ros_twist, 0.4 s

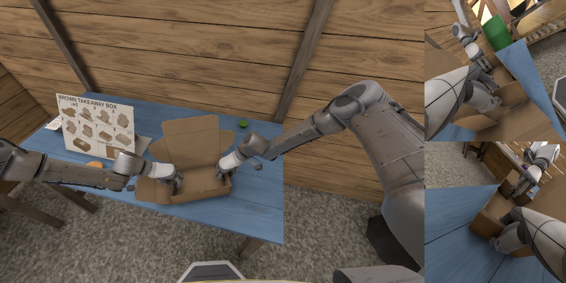R 529 -96 31, 1 -7 -100, -12 99 -7, 3, tips 19 50 132, 24 70 134, 6 71 134, -11 71 131. L 493 145 47, -3 -20 -98, -12 97 -20, 0, tips 18 -47 133, 27 -58 131, 5 -61 131, -11 -35 101. Base. Camera 133 -4 764, 64 -3 -76, -5 -100 0

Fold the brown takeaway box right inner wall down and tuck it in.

right_twist: {linear: {x: 0.001, y: -0.005, z: 0.002}, angular: {x: 0.21, y: 0.02, z: 0.01}}
right_gripper: {position: 0.000}
right_thumb: {thumb_x: -0.004, thumb_y: -0.002, thumb_z: 0.004}
right_index: {index_x: 0.000, index_y: 0.000, index_z: 0.000}
right_middle: {middle_x: 0.000, middle_y: 0.000, middle_z: 0.000}
right_ring: {ring_x: 0.000, ring_y: 0.000, ring_z: 0.000}
left_twist: {linear: {x: 0.000, y: 0.000, z: 0.000}, angular: {x: 0.00, y: 0.00, z: 0.00}}
left_gripper: {position: 0.000}
left_thumb: {thumb_x: 0.000, thumb_y: 0.000, thumb_z: 0.000}
left_index: {index_x: 0.000, index_y: 0.000, index_z: 0.000}
left_middle: {middle_x: 0.000, middle_y: 0.000, middle_z: 0.000}
left_ring: {ring_x: 0.000, ring_y: 0.000, ring_z: 0.000}
cmd_vel: {linear: {x: 0.000, y: 0.000}, angular: {z: 0.000}}
